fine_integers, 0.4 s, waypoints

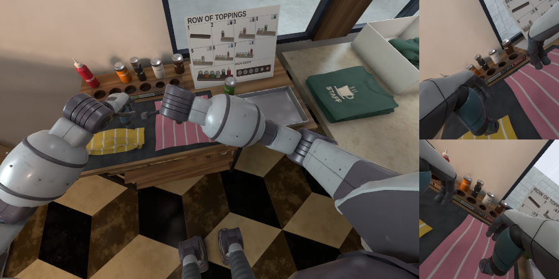R 608 25 841, 6 -1 -100, 100 -3 6, 59, tips 22 18 153, 33 97 154, 9 97 154. L 624 216 838, 6 0 -100, -100 2 -6, 58, tips 22 -18 153, 34 -97 155, 9 -97 155. Base. Camera 177 -13 1421, 43 -10 -90, -21 -98 0
60770,2484,84079,22255,21496,592,5887,2169,1797,15292,3343,9715,15419,914,9733,15441,62400,21608,83815,-21670,22170,-651,5844,2151,-1843,15339,3354,-9706,15473,875,-9749,15493,0,0,0

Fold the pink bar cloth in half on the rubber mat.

61007,-8353,83422,22749,21450,-13,5872,2160,1867,15290,3339,9726,15418,912,9636,15439,62243,10765,83172,-21508,22690,-144,5815,2147,-1965,15337,3353,-9611,15473,874,-9651,15491,6,-2,-1
